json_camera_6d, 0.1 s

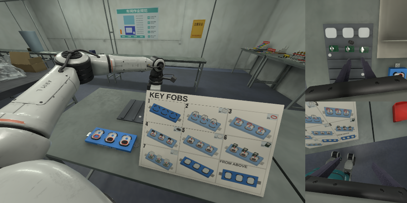R 292 157 110, 0 82 57, 85 30 -44, 128. L 17 43 607, 0 83 56, -9 56 -82, 40. Base. Camera 1263, 0 -82 -57
{"right": {"position": [0.292, 0.157, 0.110], "rotation": [0.528, -0.482, 0.699, 0.849, 0.299, -0.436], "gripper": 0.128}, "left": {"position": [0.017, 0.043, 0.607], "rotation": [0.996, 0.056, -0.075, -0.094, 0.559, -0.824], "gripper": 0.040}, "base": [0.000, 0.000, 0.000]}

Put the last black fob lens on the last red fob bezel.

{"right": {"position": [0.291, 0.156, 0.110], "rotation": [0.528, -0.481, 0.700, 0.849, 0.300, -0.435], "gripper": 0.128}, "left": {"position": [0.050, 0.055, 0.592], "rotation": [0.975, 0.130, -0.181, -0.223, 0.554, -0.802], "gripper": 0.040}, "base": [0.000, 0.000, 0.000]}
